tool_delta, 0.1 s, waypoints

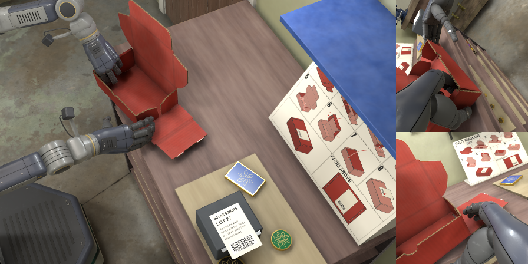R -186 1071 725, 20 53 83, 98 -14 -15, 96, tips 15 -15 122, 21 108 123, 4 109 124, -13 110 120, -28 106 100. L -262 1098 899, 17 97 18, -49 -7 87, 10, tips 17 -33 124, 23 -58 123, 6 -58 123, -10 -43 64, -21 -40 56. Base. Camera 1878, 0 84 54, 100 0 0

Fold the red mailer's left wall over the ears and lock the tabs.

R500500498502500500500i500500500r500500500l500500500 L497504484504488499497t499495499i500497501m500499500r500500497l500500498 B500500500
